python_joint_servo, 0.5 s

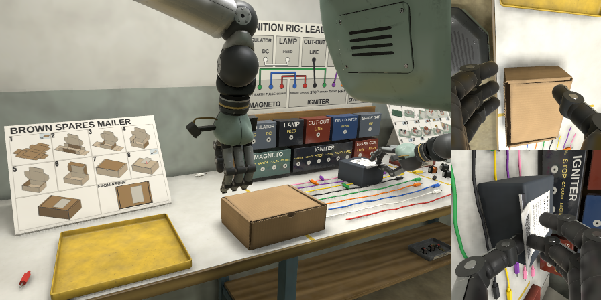R joints 63 76 -131 92 40 -10 86, 534 -497 84, 88 9 -48, 47 5 88, 0, tips 0 -7 143, 23 23 147, 0 8 142, -23 23 146. L joints 100 38 -117 141 -73 -23 10, 368 169 193, 21 0 -98, 98 0 21, 60, tips 0 39 145, 23 -38 147, 0 -38 146, -23 -38 147. Torso joints 843. Base. Camera -224 429 416, 89 -38 -25, -40 -92 -1
right.servo_j([1.096, 1.329, -2.278, 1.606, 0.692, -0.181, 1.501])
right.gripper.move(0.000)
right.move_thumb(0.000, -0.007, 0.143)
right.move_index(0.023, 0.023, 0.147)
right.move_middle(0.000, 0.008, 0.142)
right.move_ring(-0.023, 0.023, 0.146)
left.servo_j([1.752, 0.663, -2.045, 2.464, -1.266, -0.401, 0.174])
left.gripper.move(0.060)
left.move_thumb(0.000, 0.039, 0.145)
left.move_index(0.023, -0.038, 0.147)
left.move_middle(0.000, -0.038, 0.146)
left.move_ring(-0.023, -0.038, 0.147)
torso.move(0.843)
base.move(0.000, 0.000, 0.000)

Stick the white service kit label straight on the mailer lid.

right.move_thumb(0.000, 0.005, 0.139)
right.move_middle(0.000, -0.003, 0.138)
